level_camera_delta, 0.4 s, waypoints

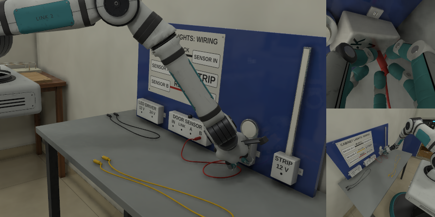R 266 441 977, 40 61 69, -71 68 -18, 24, tips 0 -21 147, 24 -8 146, 11 16 147, -12 15 146, -25 -8 147. Base. Camera 1301, 2 29 96, 100 -5 0

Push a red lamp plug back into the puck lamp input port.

R500501500500500500479t500501500i501500500m494492500r507493500l499500500 B500500500
